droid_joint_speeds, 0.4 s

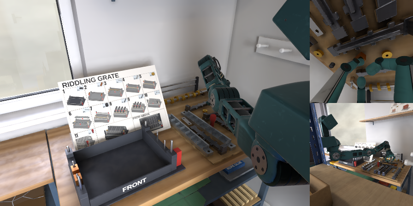R joints 7 78 31 -43 -111 -75, 684 -159 44, 21 -11 -97, 54 84 3, 10, tips 0 0 153, 18 10 112, -17 10 113. Torso joints 414. Base. Camera -205 324 562, 87 -15 -46, -18 -98 -1

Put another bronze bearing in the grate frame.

[0.00, 0.10, 0.04, -0.03, -0.09, -0.10, 0.92, 0.000, 0.003, 0.000, 0.000, 0.000, 0.000, 0.000, 0.000, 0.000, 0.000, 0.000, 0.000, 0.000]
